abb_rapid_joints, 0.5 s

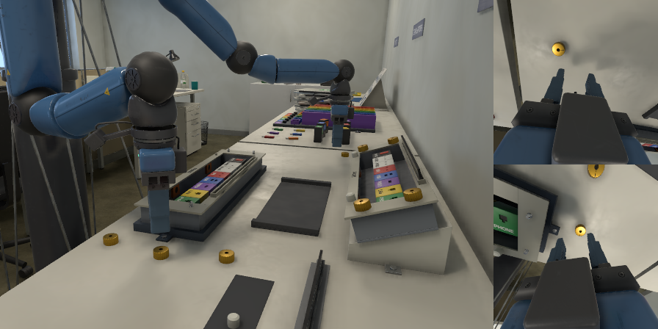R joints 16 -7 118 0 -111 -49, 369 -297 864, -1 1 -100, 55 -84 -1, 44. L joints 24 39 51 0 -90 -18, 608 446 858, 0 0 -100, 11 -99 0, 44. Torso joints 713. Base. Camera 664 -804 1118, -27 92 -27, 96 28 2
T_ROB_R: MoveAbsJ [15.9,-7.3,117.6,0.3,-110.7,-48.9], vmax, fine, tool0;
T_ROB_R: g_MoveTo 43.8;
T_ROB_L: MoveAbsJ [23.7,39.2,50.7,0.2,-89.9,-17.5], vmax, fine, tool0;
T_ROB_L: g_MoveTo 43.5;
Set_torso [712.9];
Set_base [0.0,0.0,0.0];

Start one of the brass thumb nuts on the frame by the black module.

T_ROB_R: MoveAbsJ [17.3,-6.5,115.6,0.3,-109.2,-51.8], vmax, fine, tool0;
Set_base [-0.1,0.1,0.0];
